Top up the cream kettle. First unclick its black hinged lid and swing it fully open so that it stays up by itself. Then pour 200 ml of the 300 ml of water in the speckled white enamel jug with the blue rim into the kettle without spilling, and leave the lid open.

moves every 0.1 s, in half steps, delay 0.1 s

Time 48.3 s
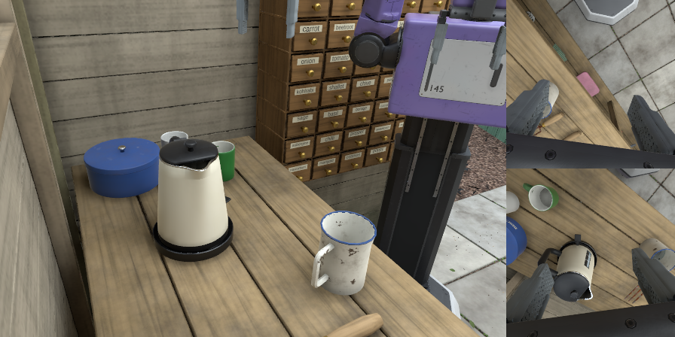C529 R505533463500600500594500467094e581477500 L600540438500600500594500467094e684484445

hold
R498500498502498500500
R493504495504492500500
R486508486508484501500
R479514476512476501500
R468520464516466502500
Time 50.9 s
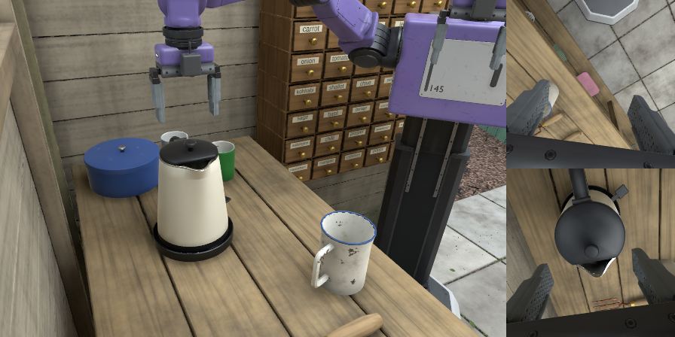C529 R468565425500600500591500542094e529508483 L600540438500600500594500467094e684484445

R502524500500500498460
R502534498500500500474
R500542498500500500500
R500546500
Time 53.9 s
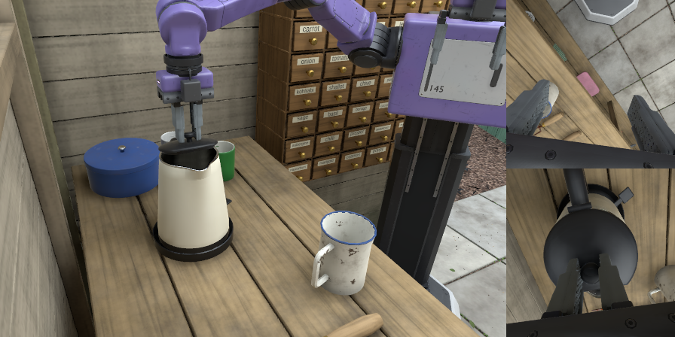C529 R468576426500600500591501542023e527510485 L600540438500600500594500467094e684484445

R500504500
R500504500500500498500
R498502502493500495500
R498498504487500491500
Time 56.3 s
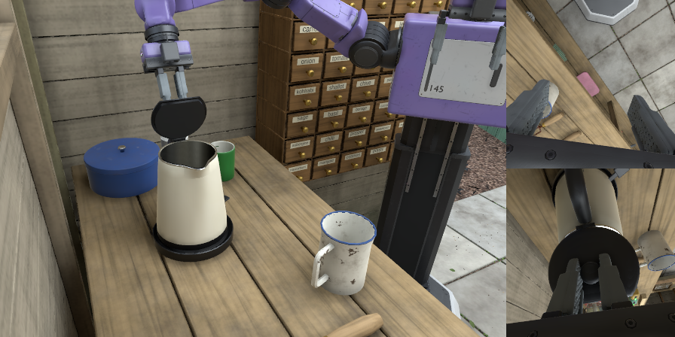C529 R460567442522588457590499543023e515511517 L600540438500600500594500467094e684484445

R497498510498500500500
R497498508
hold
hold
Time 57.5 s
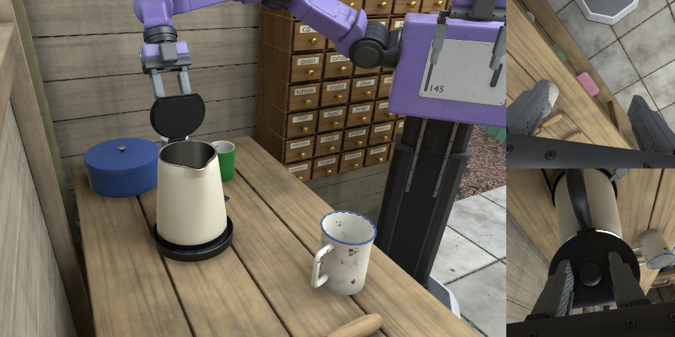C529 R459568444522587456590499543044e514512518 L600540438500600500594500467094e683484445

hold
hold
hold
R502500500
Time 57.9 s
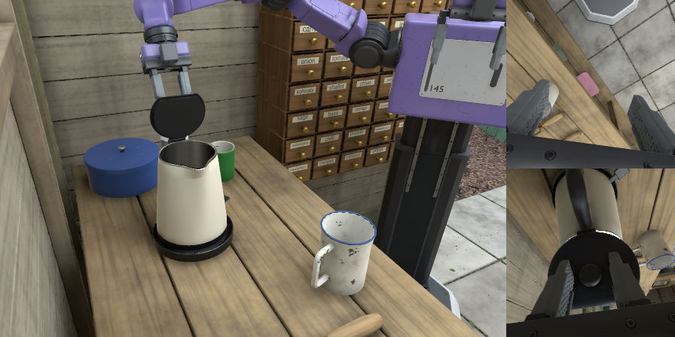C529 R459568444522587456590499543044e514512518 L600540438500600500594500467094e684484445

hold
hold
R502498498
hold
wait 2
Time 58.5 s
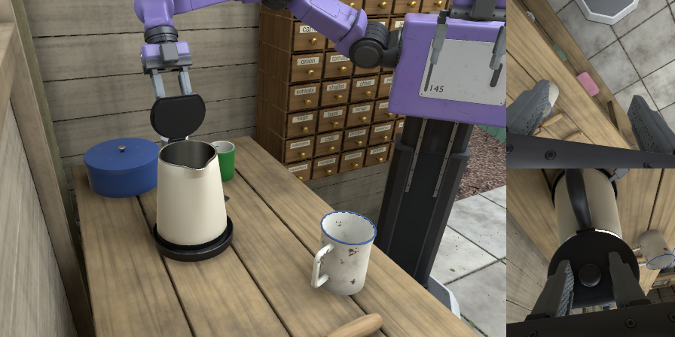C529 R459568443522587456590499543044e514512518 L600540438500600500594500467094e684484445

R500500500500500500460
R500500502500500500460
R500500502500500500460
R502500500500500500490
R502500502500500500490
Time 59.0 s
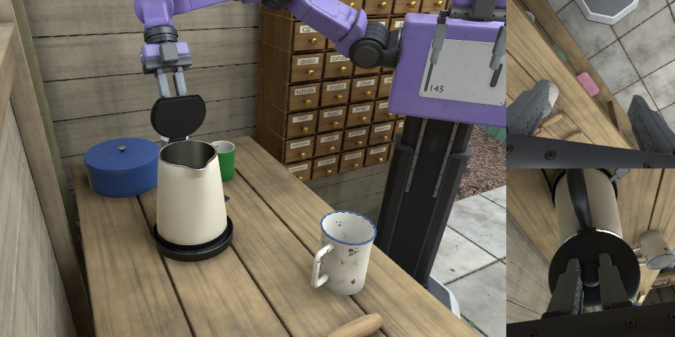C529 R459568444522587456590499543023e514512518 L600540438500600500594500467094e684484445

R500500504500500500490
R499500506
R497500508
R497502508
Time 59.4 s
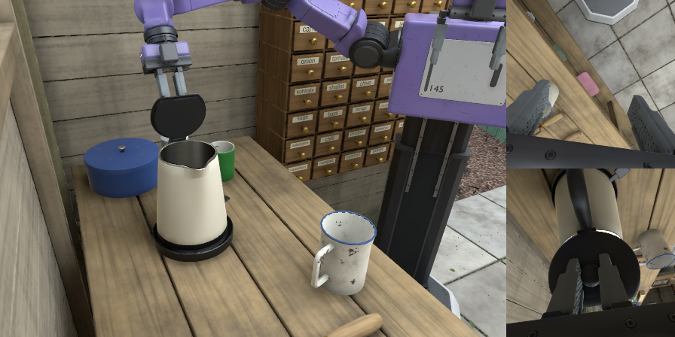C529 R459568444522587456590499543023e514512518 L600540438500600500594500467094e684484445

hold
hold
hold
R500500504500500500521
hold
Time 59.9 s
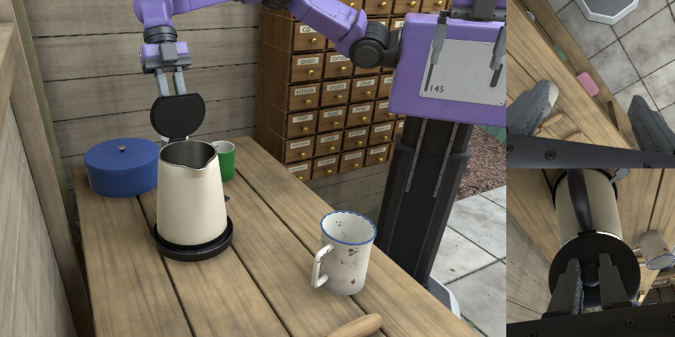C529 R459568445522587456590499543023e514512518 L600540438500600500594500467094e684484445

hold
hold
hold
hold
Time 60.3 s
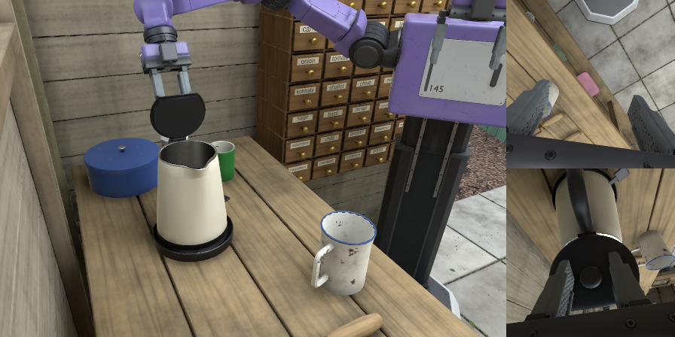C529 R459568445522587456590499543044e514512519 L600540438500600500594500467094e683484445

R500492500 L508500497500502500500
R498484502 L513498494498504500500
R498466502 L525498489496508502500
R502450502500496502500 L534496484496510502500
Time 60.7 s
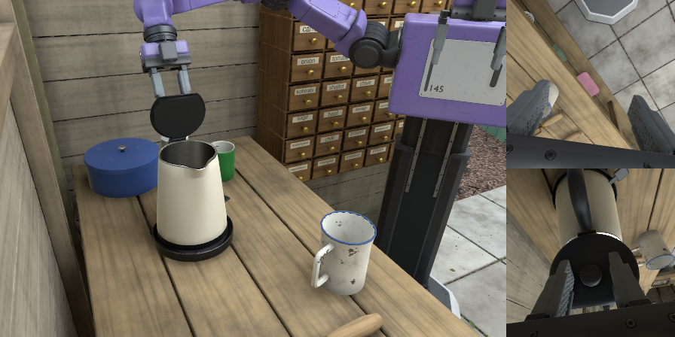C529 R458567445522587456590499543044e514512519 L601540437500600499594500466094e686484445

R506430497500490504500 L550496478495514505500
R513418490501484508500 L559494471493518505500
R526422479501474510500 L570494466493522505500e580514480
R542434465504464514503 L576494463491524505500e586520478
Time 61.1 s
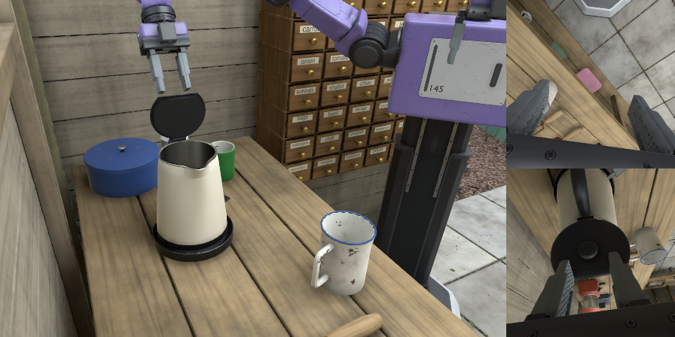C529 R459557445523587457588500547044e516509516 L608540434497600497591501459094e693484443

R561456451504452518500 L580494460491526505500
R575476439504444520500 L580494460491526507500
R587496431503438522500 L582492460491526507500
R590512429503434524500e529474458 L582492462491526505500e591540489
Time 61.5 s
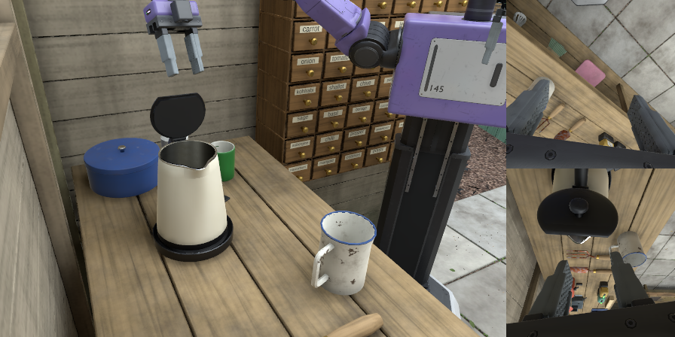C529 R470547436524591466569508572047e521504508 L623538426491599491583502444094e713490439

R594528424503434524500 L580492462491526505500
R594542423503434524500 L578494463491526505500
R595562420505434524500 L574494463491524505500
R595574418503434524500 L566496466492522503500
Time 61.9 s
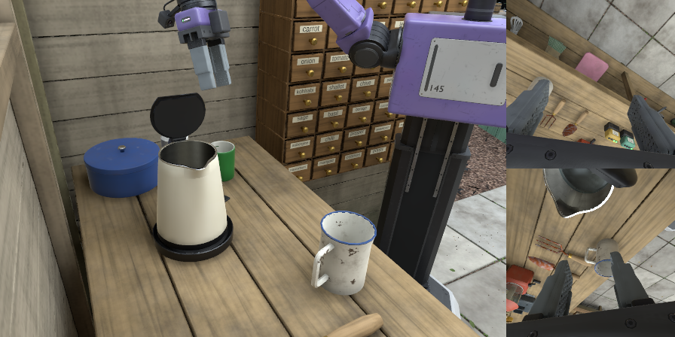C529 R486553422522595478533514593047e526501500 L637537420485598487572502431094e729498438

R595586418503434524500 L555496473494518503500
R595592416503434524500 L544496479494514503500
R595594416503434524500 L530496484496510502500e528528499
R595594414503436524500 L521498489
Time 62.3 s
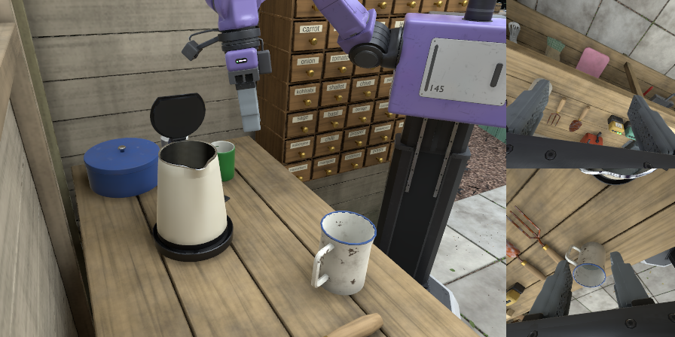C529 R503568408514598489491513599047e530503488 L647536415482597485564501423094e737504439

R593594417503436524500e546528414
R591596417503438522500e550536414
R584594426500442520500e549540420
R573592435500450518500 L500500502498500500500
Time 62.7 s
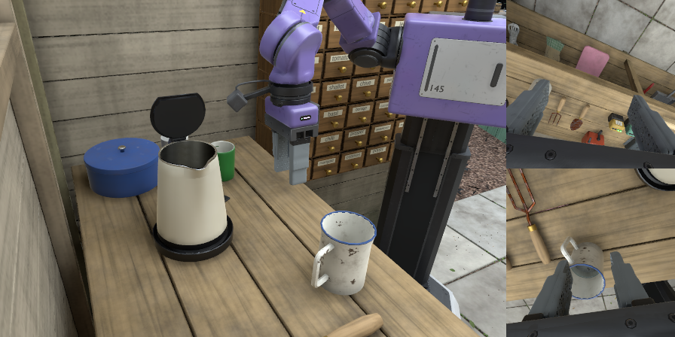C529 R520584393503600495452506588047e538509473 L649536414481597485563500422094e738506439

R556584449500460514500
R544574461499472510500
R527560477499482506500 L500498500
R514544486498490504500
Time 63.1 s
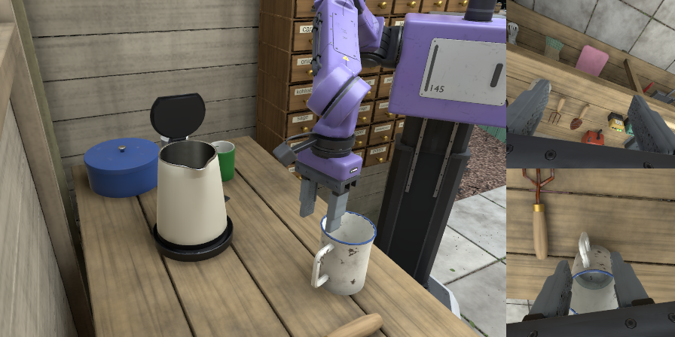C529 R530599384496600496433501574047e544516464 L649536414481597484563500422094e738506439

R505526495
R502512498
hold
hold
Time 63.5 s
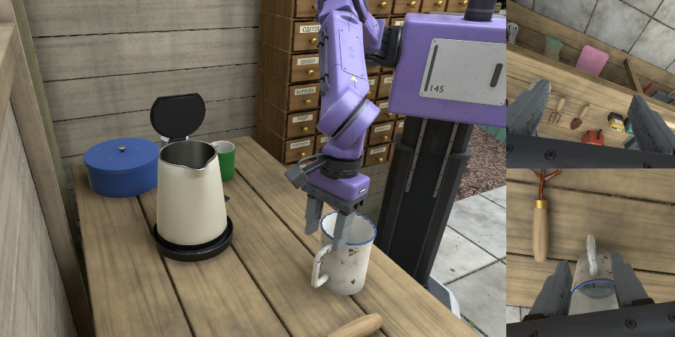C529 R531604383495600495430500572047e544518463 L649536414481597484563500422094e738506439

hold
hold
hold
R498500502
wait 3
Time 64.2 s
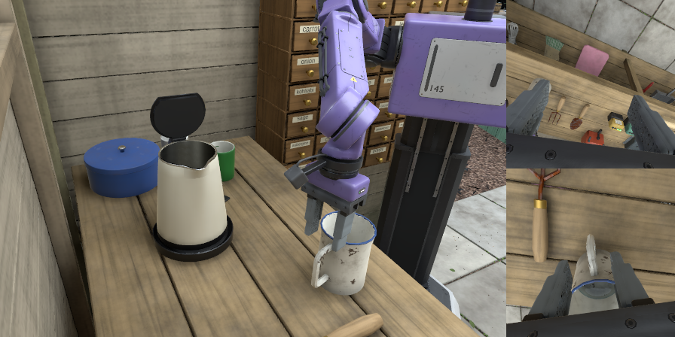C529 R531604383495600495431500572047e544518463 L649536414481597484563500422094e738506439

R498510500500500500487
R498524498
R498546498
R498562496
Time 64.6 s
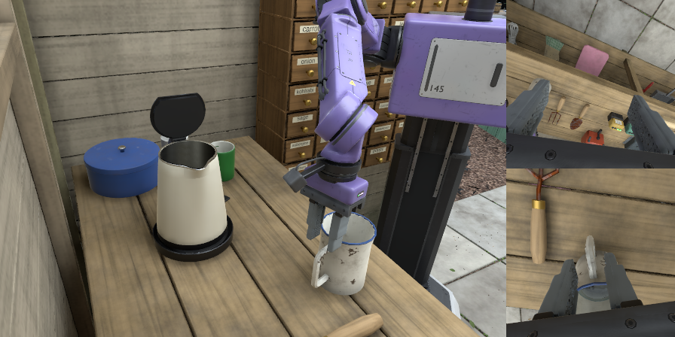C529 R531607383495600495431500572034e543520462 L649536414481597484563500422094e738506439

R496568496
R496564496
R498552498
R498538500
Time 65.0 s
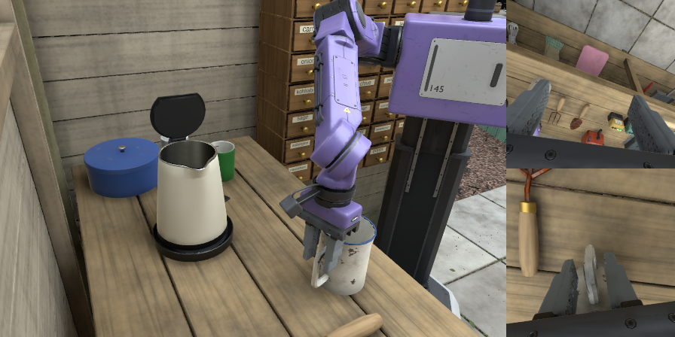C529 R530619383495600495431500572034e543527460 L649536414481597484563500422094e738506439

R500522500
R500510500
hold
hold
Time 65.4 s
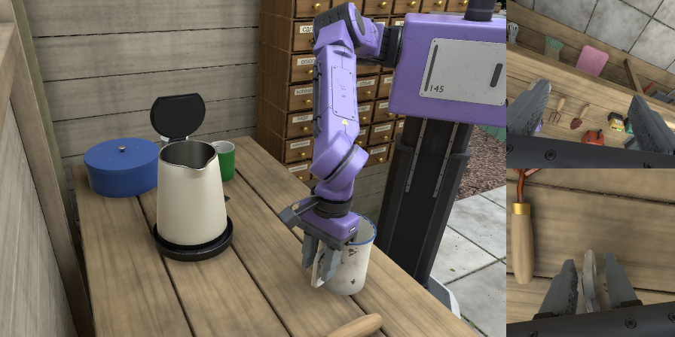C529 R530622383495600495431500572034e543529459 L649536414481597484563500422094e738506439

R500500500500500500466
hold
hold
hold
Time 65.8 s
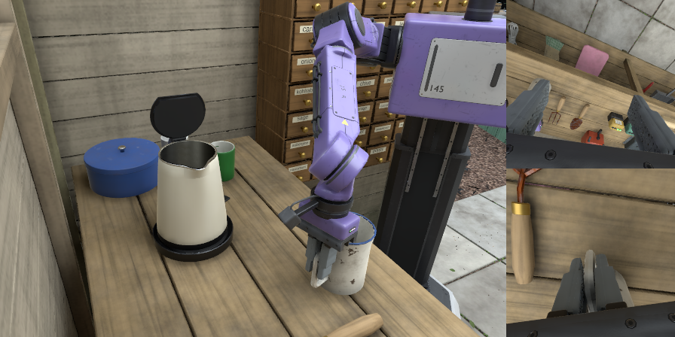C529 R530622382495600495431500572016e543529459 L649536414481597484563500422094e738506439

hold
hold
R500496500
R500492500
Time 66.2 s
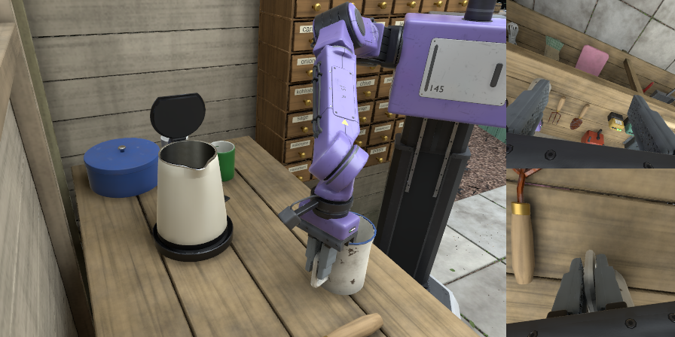C529 R530622382495600495431500572016e543529459 L649536414481597484563500422094e738506439

R502490500500496500500
R504486498500490500500
R511486495502480500500
R519488490502470500500
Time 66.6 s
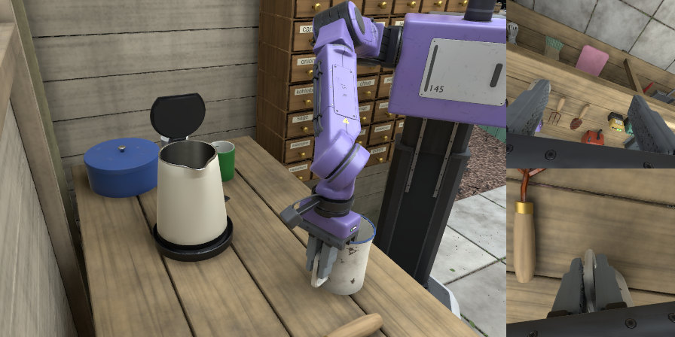C529 R530621382495600494427500568016e543528460 L649536414481597484563500422094e738506439

R527492487502460498500
R531492488502456498500
R531494490502452498500e511502493
R533494492502452498500
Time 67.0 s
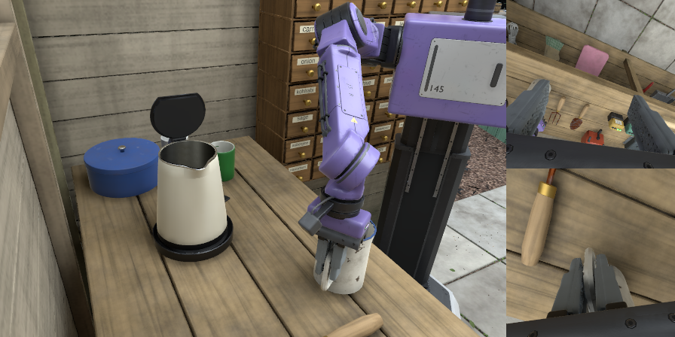C529 R535620379496600494412500547016e544529459 L649536413481597484563500422094e738506439

R534494494502450498500
R536496496502452498500
R536496500502452500500
R536496502502452498500
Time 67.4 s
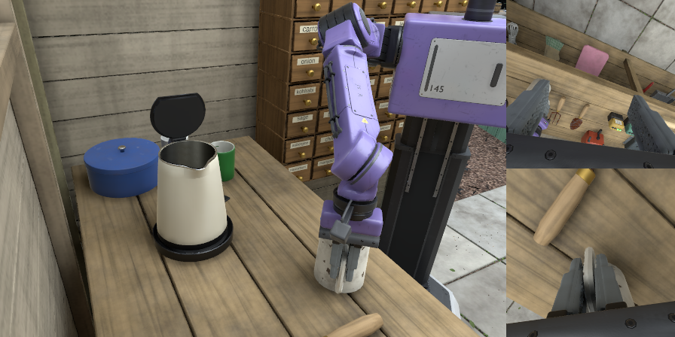C529 R541620378499600493402500519016e545529458 L649536414481597484563500422094e738506439

R537496504502452500500
R537498506502452498500
R535500508502454500500
R531502508502458498500
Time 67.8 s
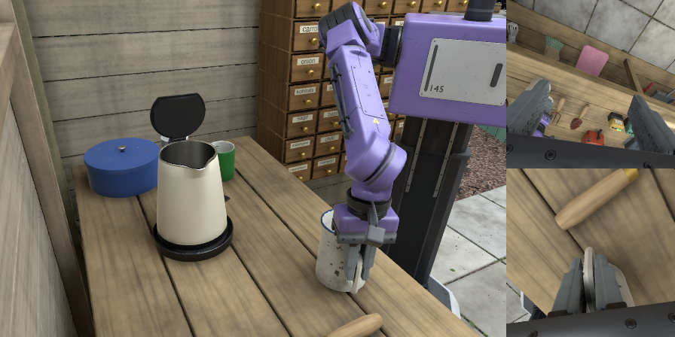C529 R548620379501600493401500490016e545529458 L649536414481597484563500422094e738506439

R523504509502468500500
R517506508500478500500
R509508505498488500500
hold
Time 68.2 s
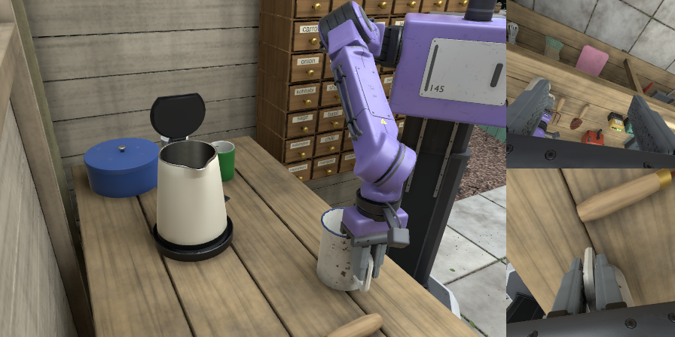C529 R551620380502600494404500474016e546529458 L649536414481597484563500422094e738506439

R500506502
hold
hold
hold
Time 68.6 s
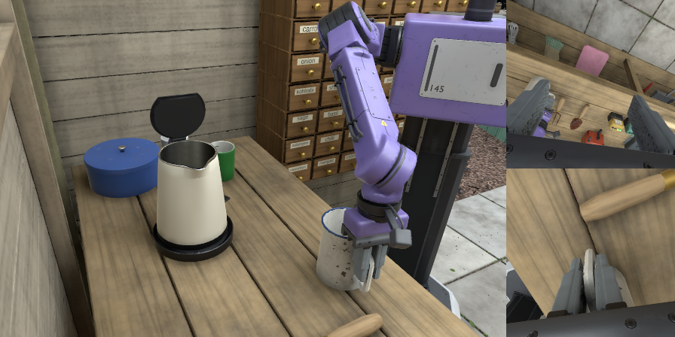C529 R551621380502600494404500473016e545529458 L649536414481597484563500422094e738506439

R500496500502500498500
hold
hold
hold
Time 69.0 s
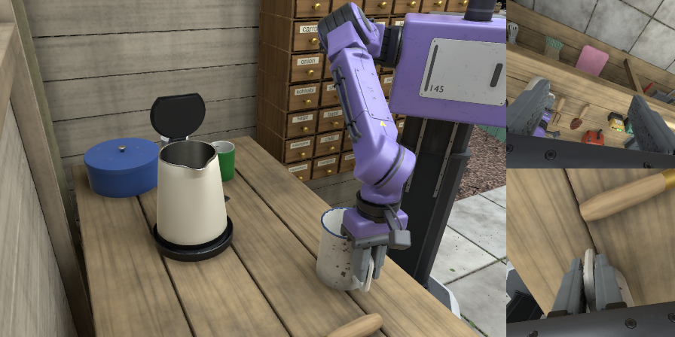C529 R551621380503600495404502473016e545529458 L649536414481597484563500422094e738506439

R500496502502500500500
hold
hold
hold
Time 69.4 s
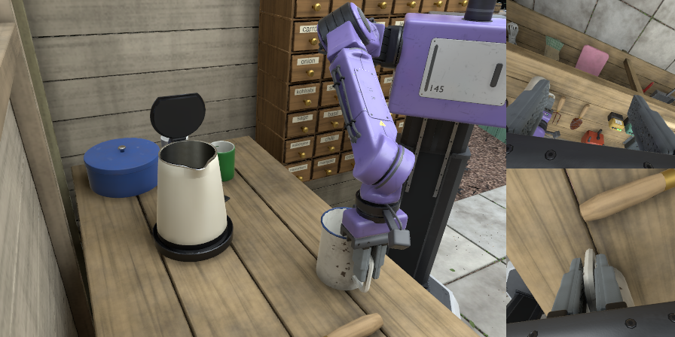C529 R551621380503600495404502473016e545529458 L649536414481597484563500422094e738506439

R500496502502500500518
R500500502500500500500
hold
R500502500
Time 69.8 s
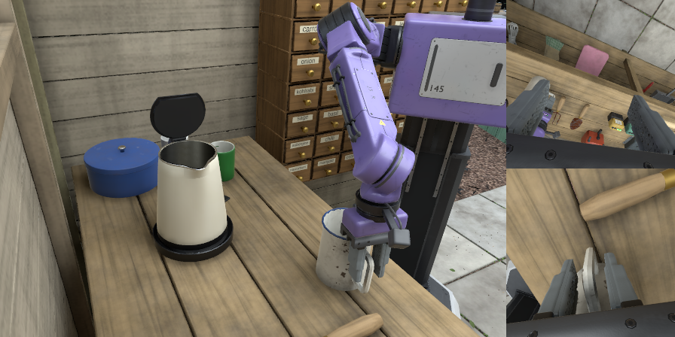C529 R551621380503600495404502473034e545529458 L649536414481597484563500422094e738506439

hold
R500500500498500502500
R500498502
R498488502496498502500
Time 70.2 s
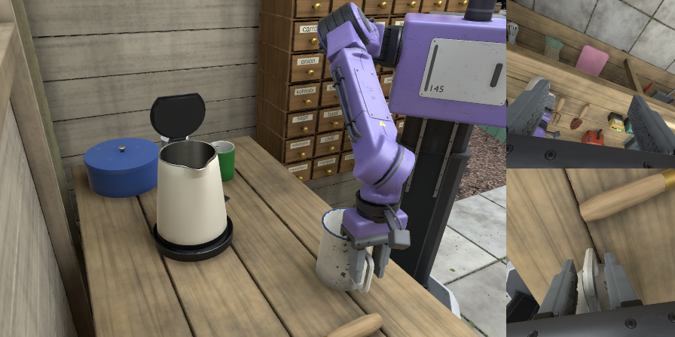C529 R551621380503600494404501473034e545529458 L649536414481597484563500422094e738506439

R498476502
R498460502
R500448504
R500432502
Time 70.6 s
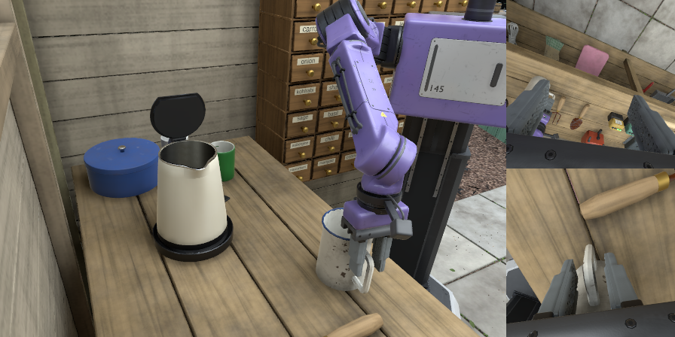C529 R551615380502600493404500472034e544525460 L649536414481597484563500422094e738506439

R500422502500502502500
R500422500496506502500
R502430496491514505500
R504450496491514505500e496470519
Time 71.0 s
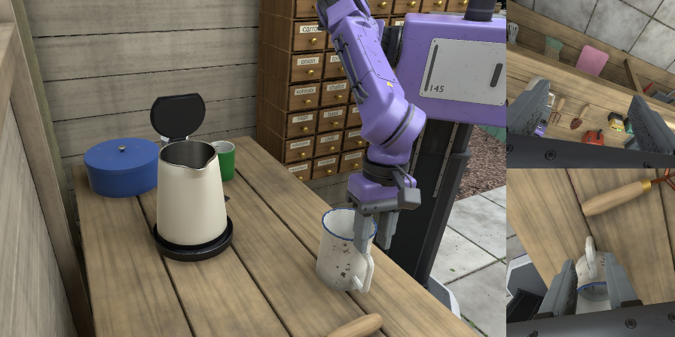C529 R551602380500600491403498476034e544517463 L649536414481597484563500422094e738506439

Re481500512
Re463528510
Re455546507
R498500498e457550507
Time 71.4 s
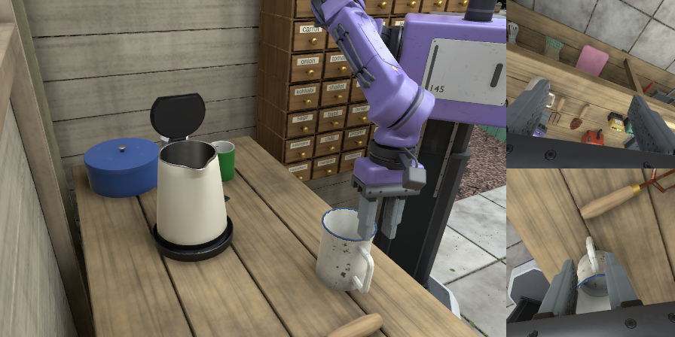C529 R552599380498599488402496480034e539519465 L649536414481597484563500422094e738506439

Re461554507
Re464556506
R500500500500500500496e468558506
R502496496492508503500e474542505
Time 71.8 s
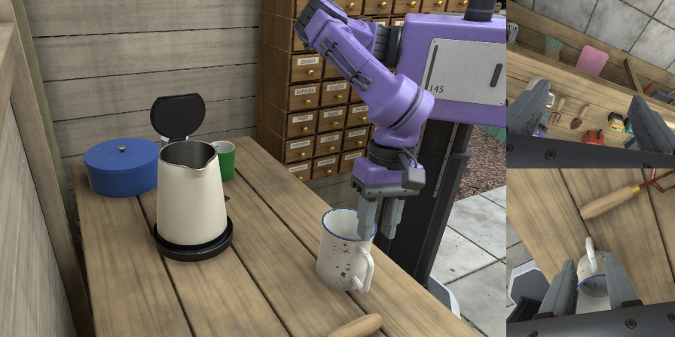C529 R552599380498599488402496480032e533529466 L649536414481597484563500422094e738506439

R503490488483522508500
R506492483474536515500
R512498482466546520500
R514508484462550523500
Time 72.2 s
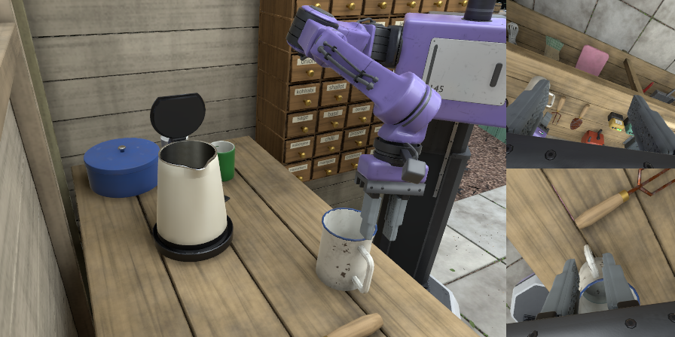C529 R552598377488596477401487499030e531531468 L649536414481597484563500422094e738506439

R517514488460552521500
R515514494458554521500
R516512500458554521500
R517512506458554523500e535496474
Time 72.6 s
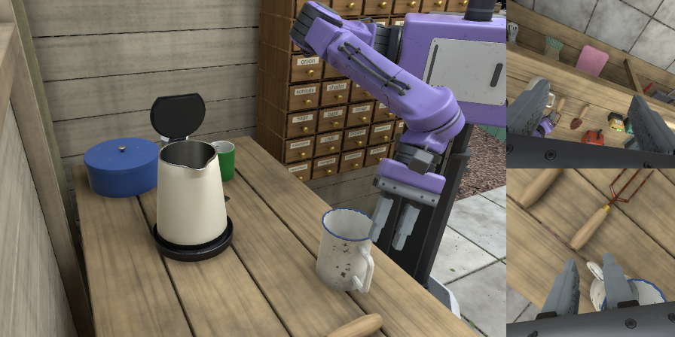C529 R555600376465586462409478534030e533529466 L649536414481597484563500422094e738506439

R517512508460554523500
R517512510460554523500
R517510510458554521500
R518510512458554521500
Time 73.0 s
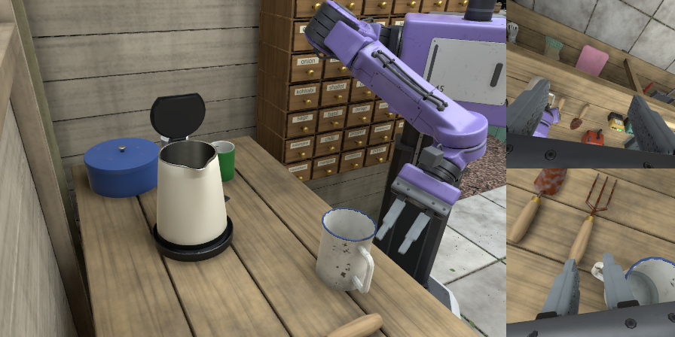C529 R558602377441569458428479566030e542529460 L649536414481597484563500422094e738506439

R518510514458556521500
R516514514462552523500
R516518512464548520500
R511530511470540518500
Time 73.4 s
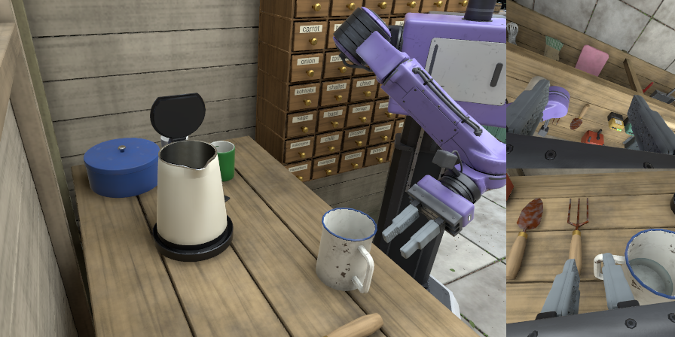C529 R561604380421551466456490589030e557532452 L649536414481597484563500422094e738506439

R505538507475534513500
R499546506483524510500
R494546503491514505500
R494542501496506502500
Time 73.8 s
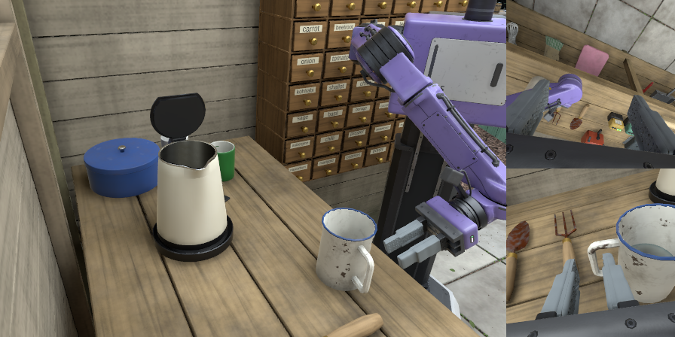C529 R561612381412541474472499596030e566541449 L649536414481597484563500422094e738506439

R494534501
R496522500
hold
hold
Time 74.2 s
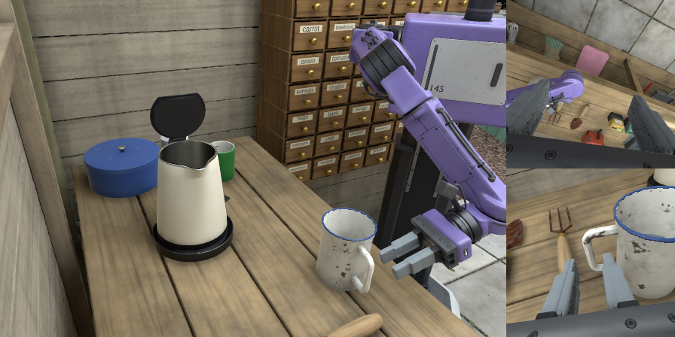C529 R560616381412541475473500596030e567545449 L649536414481597484563500422094e738506439

hold
R492504497
R483508496500502500500
R469516492
R461520491500504500500
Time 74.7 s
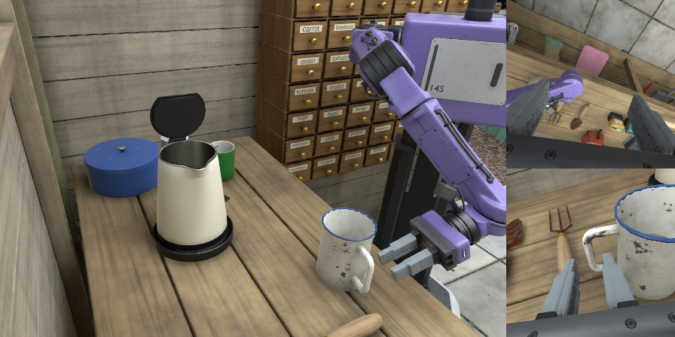C529 R559617380412541476473500596030e566546449 L649536414481597484563500422094e738506439

R456522487
R456522489
R465518490
R473512493
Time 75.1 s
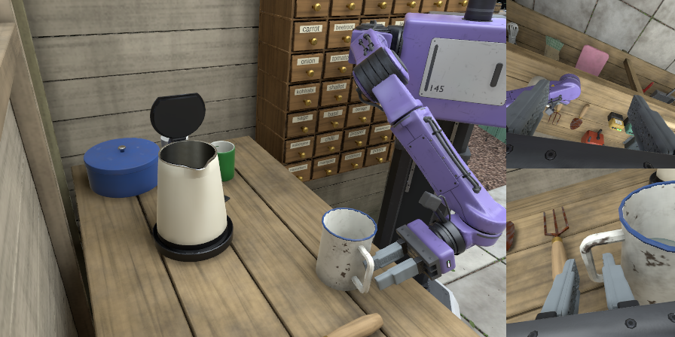C529 R551621378412541477474500597030e564550449 L649536414481597484563500422094e738506439

R485506496
hold
hold
R500500500
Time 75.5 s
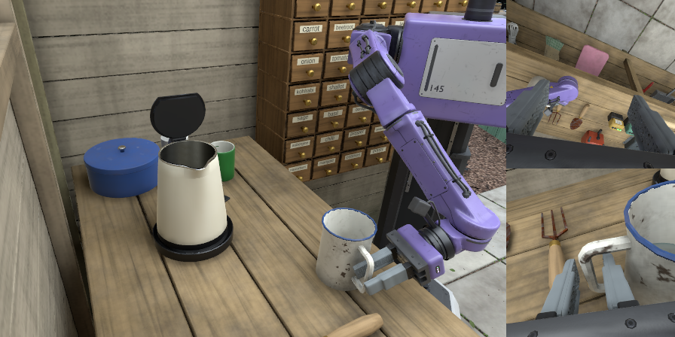C529 R548622377412541477474500597030e563551449 L649536414481597484563500422094e738506439

R500500500498500500470
hold
hold
hold
hold
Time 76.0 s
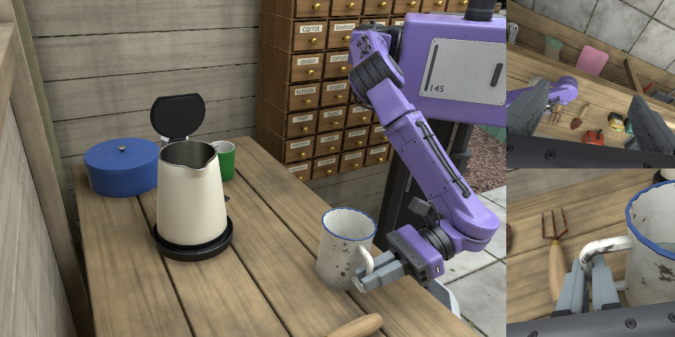C529 R548622377412541476474500597011e563551449 L649536414481597484563500422094e738506439

hold
hold
hold
R500490500
